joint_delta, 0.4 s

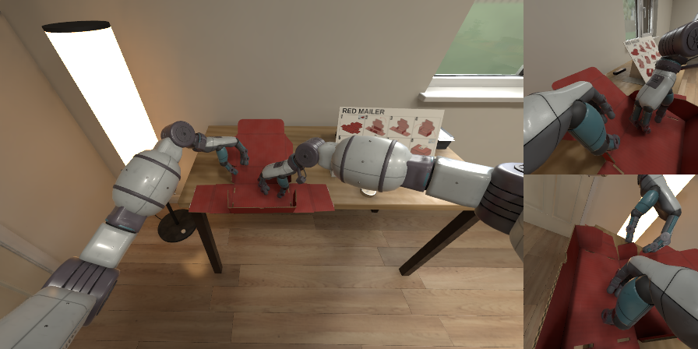R joints 99 38 -92 89 87 -42 -19, 762 -46 803, 1 0 -100, 41 91 0, 37, tips 21 30 153, 30 86 154, 6 89 154. L joints 64 25 -24 87 68 -71 -8, 815 88 897, -10 -41 -90, -79 59 -18, 36, tips 21 -30 153, 30 -86 154, 6 -86 154. Torso joints 449. Base. Head 0 43. Camera 212 0 1411, 73 0 -68, 0 -100 0

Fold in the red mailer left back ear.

R494499497494497505497505t500496501i500502500m500501500 L593483473363597406297501t500500500i499500500m500500500 B500500500 E500500
